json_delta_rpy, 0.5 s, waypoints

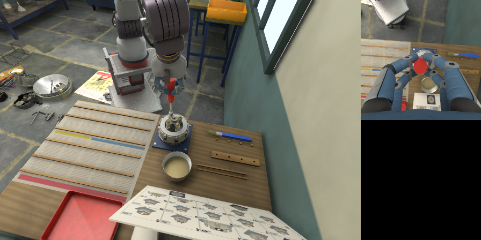R 815 5 258, -28 17 -94, 51 86 1, 8, tips 19 -12 147, 18 12 147, -18 11 147, -18 -11 147. Camera 1223 -175 626, -56 31 -77, 43 90 5

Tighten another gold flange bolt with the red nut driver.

{"arm": {"position": {"x": 0.3, "y": 0.5, "z": -0.7}, "grip": 0.00, "thumb": {"thumb_x": -0.5, "thumb_y": 31.4, "thumb_z": -20.5}, "index": {"index_x": 0.0, "index_y": -43.1, "index_z": -32.1}, "middle": {"middle_x": 0.0, "middle_y": -44.8, "middle_z": -35.3}, "ring": {"ring_x": 0.0, "ring_y": 43.6, "ring_z": -34.2}}}
